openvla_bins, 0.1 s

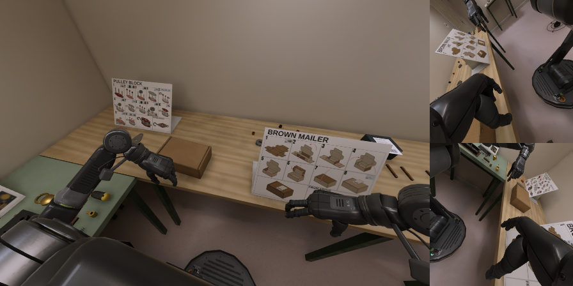R 273 228 410, 0 71 71, -88 -33 33, 96, tips 15 -12 123, 24 106 124, 6 106 125, -10 40 66, -22 39 60. L -186 151 543, 0 71 70, -99 -10 10, 34, tips 15 -13 124, 15 -80 125, 6 -43 74, -10 -40 66, -22 -39 60. Base. Head 18 44. Camera 612, 0 -71 -70

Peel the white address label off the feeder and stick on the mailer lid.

127 128 128 128 128 128 255 128 128 128 128 128 128 128 128 128 128 128 128 128 128 128 127 128 128 128 128 128 89 128 128 128 128 128 128 128 128 128 128 128 128 128 128 128 132 104 129 128 128
